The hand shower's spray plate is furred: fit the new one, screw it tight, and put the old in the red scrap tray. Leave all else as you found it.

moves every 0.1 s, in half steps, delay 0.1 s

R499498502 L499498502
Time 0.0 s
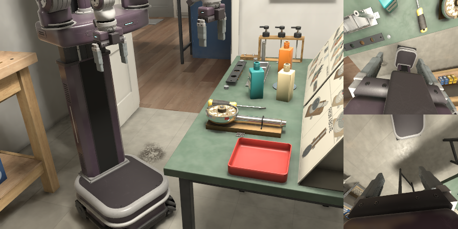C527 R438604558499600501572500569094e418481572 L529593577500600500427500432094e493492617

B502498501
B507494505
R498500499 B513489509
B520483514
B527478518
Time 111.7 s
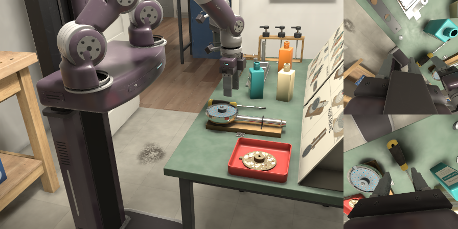C527 R541630540500600499543501590055e495526512 L538606584500600500531500405045e501490573

R501516507501468498500
R499506502501484498500
R498500499
hold
hold
R497518496502500501500
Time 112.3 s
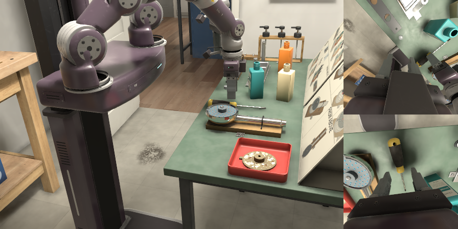C527 R542632542500600500523500597055e497530514 L538606584500600500531500405045e501490573

R497536494502498501500
R497542494500498500500
R497540496
R498534499
R498526499
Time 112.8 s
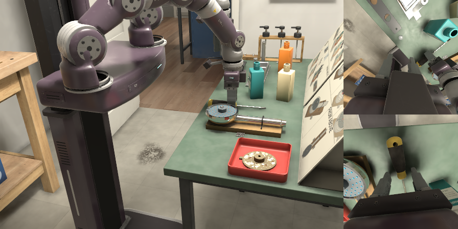C527 R542642541499600500522500597055e499536514 L538606584500600500531500405045e501490573

R498514499
hold
hold
R496498498500500500460
R496498498500500500460
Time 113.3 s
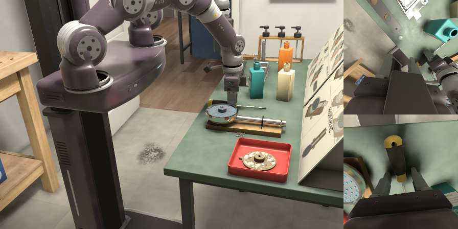C527 R542645541500600500522500597042e499539515 L538606584500600500531500405045e501490573

R498498499500500500460
R498500499500500500490
R498498499500500500490
R498498499501500498490
hold
R498498499500500500500
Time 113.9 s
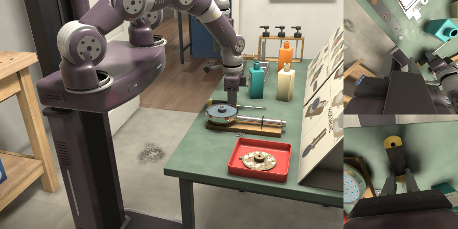C527 R542645541500600500522500597027e499539514 L538606584500600500531500405045e501490573

hold
hold
hold
R498476499
R498452499
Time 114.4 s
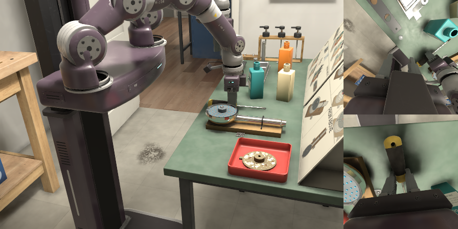C527 R542643541500600500522500597027e499538514 L538606584500600500531500405045e501490573

R496430498500502500500
R494418494503506499500 L496498495498500499505
R488412477510522494500 L492492477494506499500
R480416457516540491500 L485482453487512499500
R471430441524552490500 L477472426476520498500
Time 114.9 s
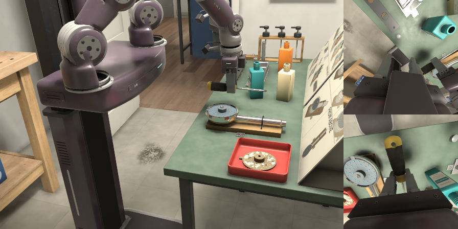C527 R541625538504600506533494594027e494523510 L538605581500600497529497404050e501490572

R468444430528558490500 L471468404470526497500
R465458423531560494500 L468464393465528497500
R464466421533558498500 L467460386462530495500
R465470419535556499500 L467460386459530491500
R465470419535556499500 L467458386458530488500e468492487
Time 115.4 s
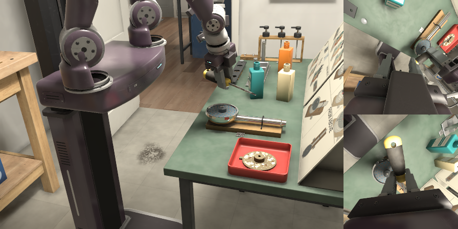C527 R532612517520593530578466553027e478503487 L530595551500594465501465406050e488486566

R462470420537554502500 L467458386459528487500e476490489
R462472420540552506500e444490444 L466458388459528487500e478494490
R466474422539550508500e465484451 L469458391460526485500e480498491
R468474425538546510500e482480454 L471458395463524484500e482500490
R471476436535538510500e495482456 L473462408468520484500e489502491
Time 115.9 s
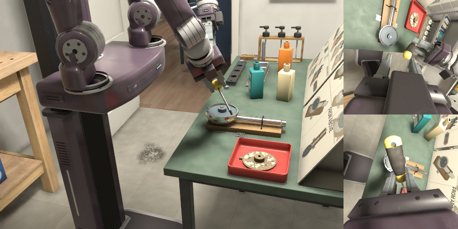C527 R523604495535580549593462497027e465499472 L522584521499577437472439426050e482484563

R476480448531530510500e501488462 L477470426471516486500e492504493
R484486464523522508500e503494470 L485478448478510490500e497506494
R488492475514514503500e503496479 L491484467485506494500e498504499
R492496489508506502500 L493490484490504497500e500502500
Le502502501
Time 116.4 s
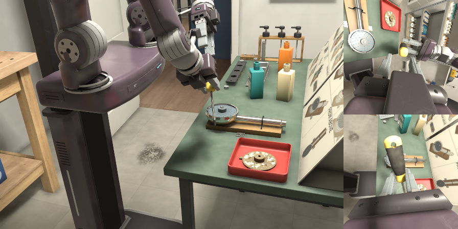C527 R519600486540572556592470473027e465497465 L518579507499566425460431440050e480485562

hold
L500498500500500500500
R500498500
hold
L497500496
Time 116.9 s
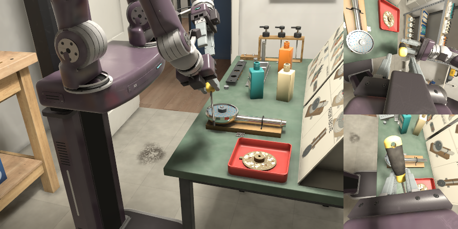C527 R519601486540573556592471473027e465498465 L519579507499566424460430440050e481485562

L500508479
L501518462
L498528453
L498536453e541516468
L497538455e546516462
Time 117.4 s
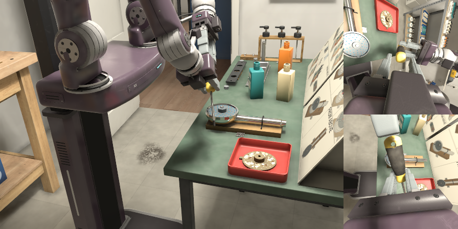C527 R519600486540573556592471473027e465498465 L519584499499566424460430440050e485487558

L497538460e539520462
L496530466e526520469
L497522476e517514477
L498510487e509506487
hold
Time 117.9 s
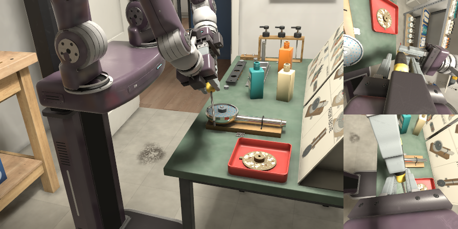C527 R519600486540572556592471473027e465498465 L519593489499565424460430440050e495492549

hold
L499498502500500500460
L499498502500500500460
L499498502501500498460
L499498502501500498490
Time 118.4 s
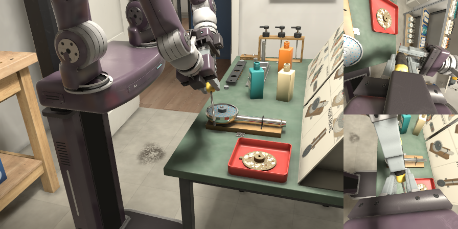C527 R519600486540572556592470473027e465498465 L519593489499566425460430440031e495492549

L497498501500500500490
L499500502500500500490
hold
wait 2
L497498501
hold
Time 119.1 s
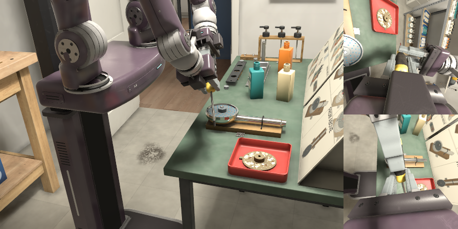C527 R519601486540572556592471473027e465498465 L519593489499566425461430440030e495492549

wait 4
L499498502
hold
hold
R497498501500500500528
hold
hold
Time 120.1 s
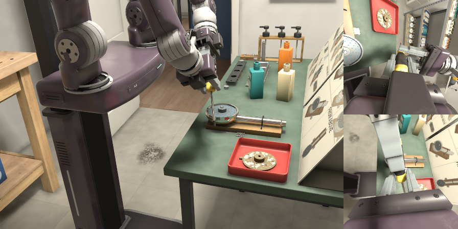C527 R519600486540572556592471473046e465498465 L519593489499566425461431440030e495492549

L499498502
R496492495
R489480487
R480470478e482476495 Le499500502
R478466474e478472495 Le498500504
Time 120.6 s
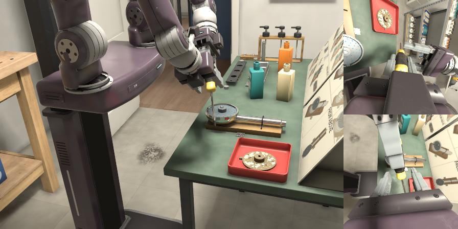C527 R517598484540572556592471473054e463496465 L519593489499566425461431440030e495492549

R480468478 L499496506506500501500
R486476483 L502488513520498502500
R490486490 L510482524535496503500
R495494497 L518484537545492505500
L525486546552490506500
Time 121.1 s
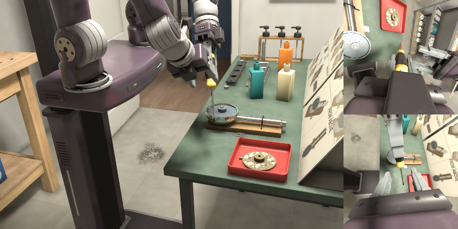C527 R514591479540572556592470473054e458491464 L520590494499582442465445424031e490486551

L529490546553490504500
L530494549554490502500
L530494549553490499500
L528494549549490498500
L522496542540492497500
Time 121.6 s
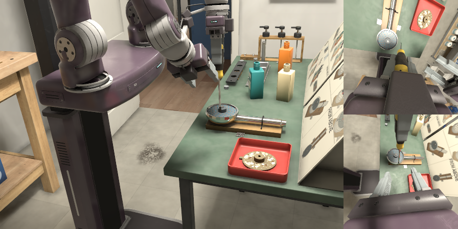C527 R514592479540572556592471473054e458491464 L528588507499599486474486404031e490483548

L516496529529494498500
L509496516517496498500
L502498508507498499500
hold
hold
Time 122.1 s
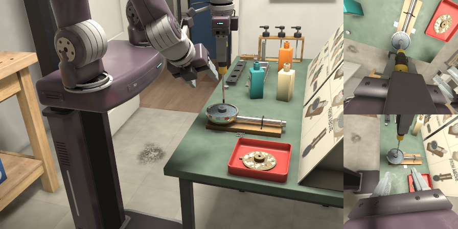C527 R514592479540572556592471473054e458491464 L531588512500600500477500403030e492484546

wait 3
R499498502
hold
R498498504
hold
hold
L497500501
L492502502
L486504504
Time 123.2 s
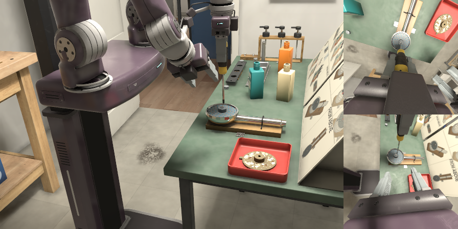C527 R514591479540572556592471473054e458491464 L530588512500600500477500403030e492484546

L491504504
L496506503
L499506502
L499506502
L497506501
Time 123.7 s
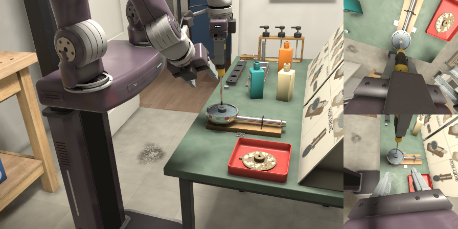C527 R514591479540572556592471473054e458491464 L529590512500600500477500403030e492484545

L497506501500504500500
L499504502500518500500
L498506504499532502500
L498506504499538502500
L498506504499538502500
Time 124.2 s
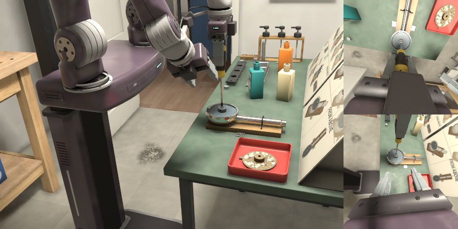C527 R514591479540572556592471473054e458491464 L529591512501600500462500408030e493485545

L498504504499538502500
L498504504500538500500
R500498500 L499506502502538501500
L499506502502538501500
L498504504499540502500
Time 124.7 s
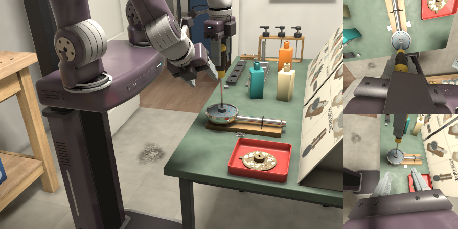C527 R514591479540572556592471473054e458491464 L529591512501600500432500427030e493485545

L498504504499540502500
L498504504502538501500
L498504504502538501500
L499506502500540500500
L501506503499540502500
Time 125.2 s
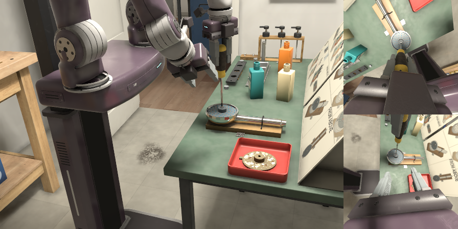C527 R514591479540572556592471473054e458491464 L530591513501600500410501456031e493485545

L501506503501540503500
L501506503502538501500
L499504502500528500500
L499504502500520500500
L499504502500516500500
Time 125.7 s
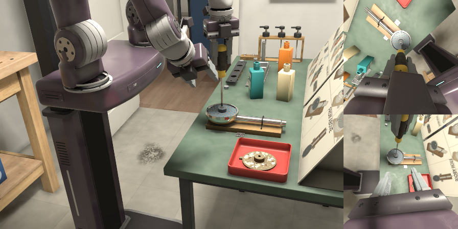C527 R514591479540572556592471473054e458491464 L530591513500600500401500485030e493485545

L499506502500516500500
L499506502500516500500
L499506502500516500500
L499506502500516500500
L499504502500516500500
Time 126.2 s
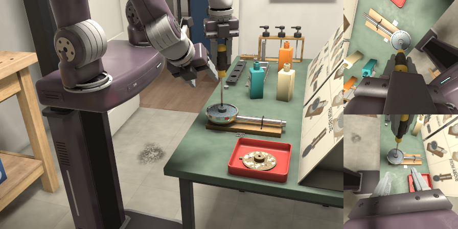C527 R514591479540572556592471473054e458491464 L530591513500600500400500496030e493485545

L499504502500516500500
L499506502500516500500
L500506500500516500500
L500506500500516500500
L500504500500516500500
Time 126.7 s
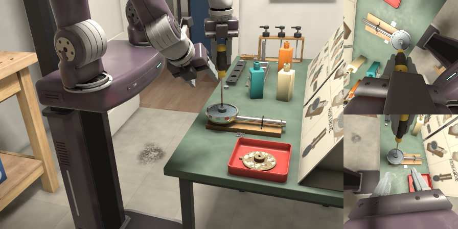C527 R514591479540572556592471473054e458491464 L530591513500600500400500508030e493485545

L499504502500516500500
L499506502500516500500
L499506502500518500500
L500504500500518500500
L500504500499516502500
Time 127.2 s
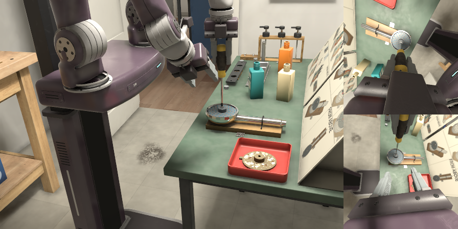C527 R514591479540572556592471473054e458491464 L530591513500600500402500520030e494485545

L500506500499516502500
L497506501500518500500
L497506501500518500500
L500498500500494500500
hold
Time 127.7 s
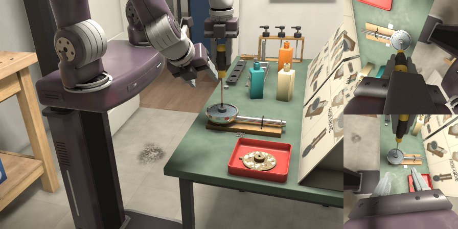C527 R514591479540572556592471473054e458491464 L530591513500600500404500529030e494485545

hold
L499498502
hold
L497492501
L498482499498498499500
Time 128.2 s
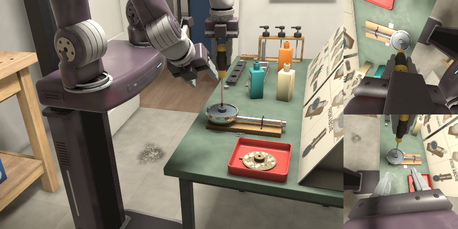C527 R514591479540572556592471473054e458491464 L530591513500600500403500525030e493485545

L495478493493490501500
L488484484486476501500
L485494478477464504500
L484500471471452507500
L483502468466446511500
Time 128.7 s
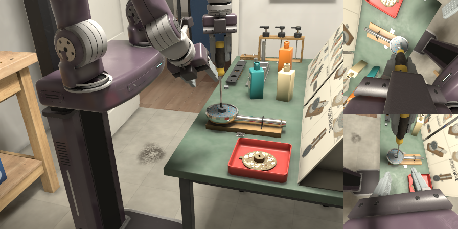C527 R514591479540572556592471473054e458491464 L528588509500599487400500504030e491483548

L481504469464444515500
L481506469465444517500
L482506470468446521500
L482506470466448525500
L482506470464450528500
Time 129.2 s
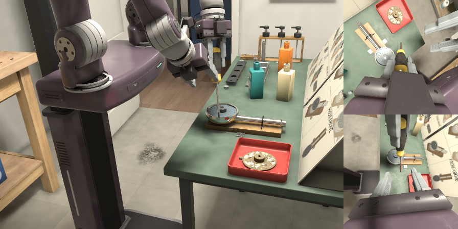C527 R514591479540572556592471473054e458491464 L523590499499589454415475454030e490484550

L483506472465452531500
L483506472468454533500
L487504474471460532500
L488502480473468528500
R503506506 L490502485478476522500
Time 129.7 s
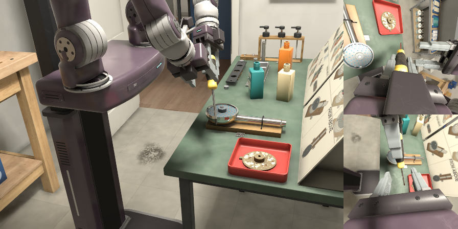C527 R514591479540572556592471473054e458491464 L520592492499573431446442439030e494488549

R509518516e523508496 L492502489486484517500
R514528524e534512496 L495500493491490511500
R519532524e536516497
R517528523
R510522519
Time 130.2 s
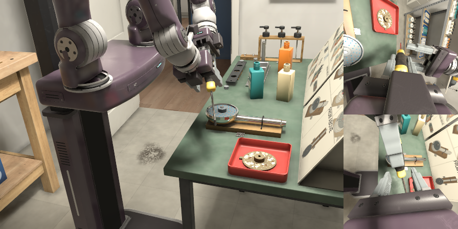C527 R518598484539573557592471473054e464494464 L519593489500566425460431440030e497491547

R504514514498500499460
R502504505500500500460
R500498500501500498462
hold
R497498501500500500500 L499498502498500499500
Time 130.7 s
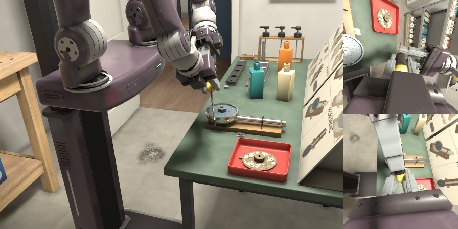C527 R519601486540572556592471473027e467496464 L519593489499566425460431440030e497491547

hold
hold
hold
L499498502500500500520
hold
hold
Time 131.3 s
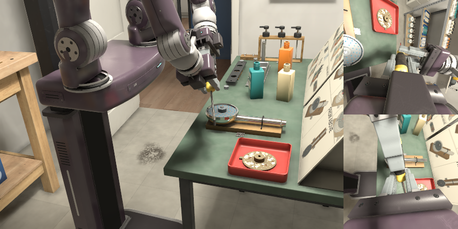C527 R519601486540573556592471473027e467496464 L519593489499566425460431440047e498491547

hold
L498492508
L498478524
R499498502 L501464548
L503454568503500499500
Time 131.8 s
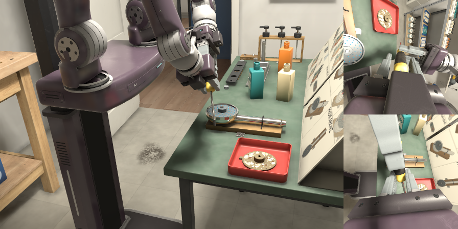C527 R519601486539572556592471473027e468496464 L519589493499566425460431440050e494488552

R503502511495496497500 L504460587512500500500
R511508526485486494500 L509480603523500499500e445476542
R518516546473474492500 L514496615532500500500e450484532
R526524565462464490500 L517504619538502501500
R531528576457454490500 L517506622541502500500
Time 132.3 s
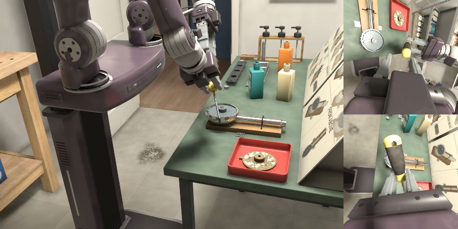C527 R522604493535579551593464491027e470497471 L521583520500578438460443428050e481482563

R533530580456448492500 L517508622542500498500
R535530581458444493500 L515508622542500498500
R536530584460442494500 L516506623543500501500
R536530584461442497500 L517506622543500501500
R536530584463442500500 L517506619541502500500
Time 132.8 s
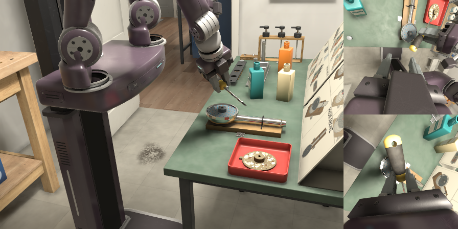C527 R531613515520593530579467551027e485501490 L525585553500595469460472413050e478480565

R534534583466438504500 L513504608538502498500
R533538577468438508500 L511502591533500498500
R530548569470440509500 L507500570528500499500
R526560560475444509500 L504500550521500500500
R519564545483458506500 L501498528
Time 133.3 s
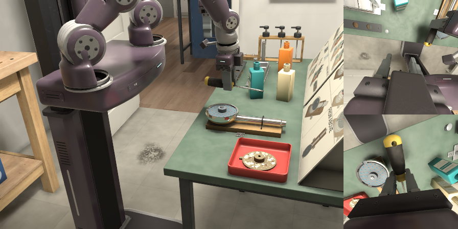C527 R540624536503600506538493592027e497519510 L528586578501600496459497409050e480481566

R511564526491476504500 L499498511
R503560511497490501500
R499554502
R496544498 L498498499502500501500
R496536498 L498498499
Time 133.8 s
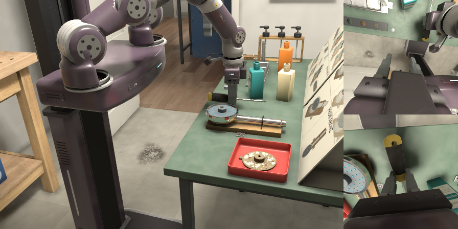C527 R542641542499600500522500598027e501534516 L528586580501600499460500409050e480481567

R498524499
hold
R498502499
hold
hold
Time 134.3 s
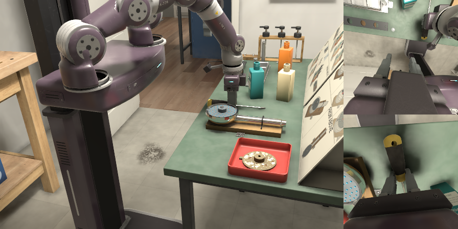C527 R542645541500600500522500597027e502536516 L528586580500600500460500409050e480481567

hold
hold
L497498496
hold
hold
hold
R498498499
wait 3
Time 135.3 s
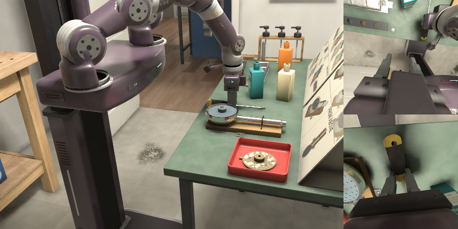C527 R542645542500600500522500597027e502536516 L529586580500600500460500409050e480481567

R498498499500500500528
hold
hold
hold
R498492499
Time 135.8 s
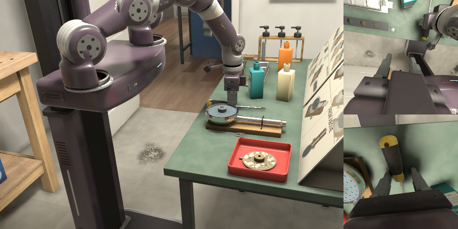C527 R542645542499600500522500597055e502536516 L528586580500600500460500409050e480481566

R498474499
R498454499
R496438498
R496426498
R496410498
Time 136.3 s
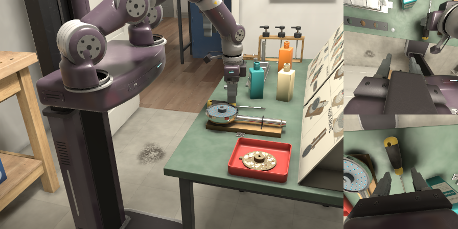C527 R542634542500600500522500597055e500530515 L528586580500600500460500409050e480481567

R498406499
R496416498
R498430499
R498450499
R498470499
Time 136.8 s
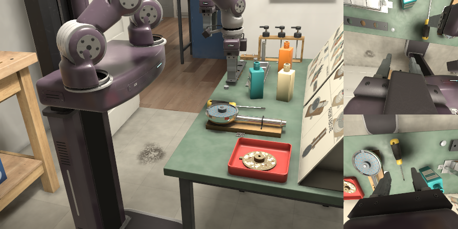C527 R542612542500600500522500597055e493515511 L528586580500600500460500409050e480481567

R496486498
hold
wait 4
R497498496
hold
hold
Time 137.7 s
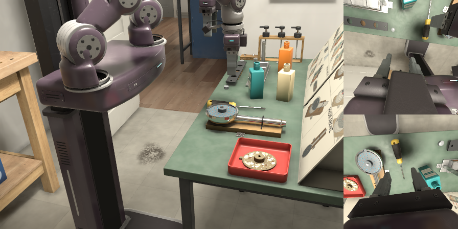C527 R542610541499600500522500597055e493514511 L528586580500600500460500409050e480481567

hold
hold
hold
hold
hold
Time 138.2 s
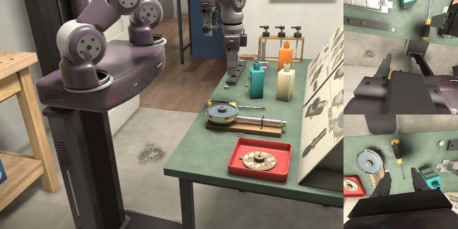C527 R542610541499600500522500597055e493514511 L528586580500600500460500409050e480481567

hold
hold
